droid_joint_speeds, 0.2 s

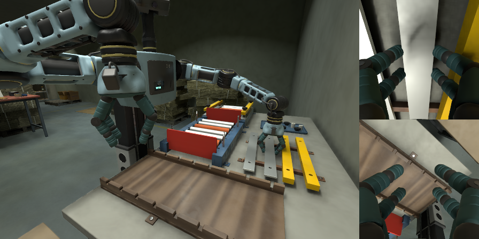R joints 81 101 -64 122 -79 103 -16, 332 -420 260, 0 0 -100, -78 -63 0, 39, tips 19 -28 131, 19 28 131, -19 28 131, -19 -28 131. L joints 80 21 -104 52 -87 71 34, 590 181 15, -1 0 -100, 100 3 -1, 34, tips 19 24 130, 19 -27 131, -19 -26 131, -19 24 131. Torso joints 809. Base. Camera 575 -630 379, -49 83 -28, 86 50 -3

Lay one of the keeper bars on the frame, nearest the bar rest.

[0.00, 0.01, 0.00, 0.01, 0.00, 0.00, 0.00, 0.65, 0.000, 0.000, 0.000, 0.000, 0.000, 0.000, 0.000, 0.000, 0.000, 0.000, 0.000, 0.000, 0.17, 0.15, 0.02, 0.30, 0.00, 0.12, 0.13, 0.82, 0.000, 0.000, 0.000, 0.000, 0.000, 0.000, 0.000, 0.000, 0.000, 0.000, 0.000, 0.000, 0.000, 0.000, 0.000, 0.00]
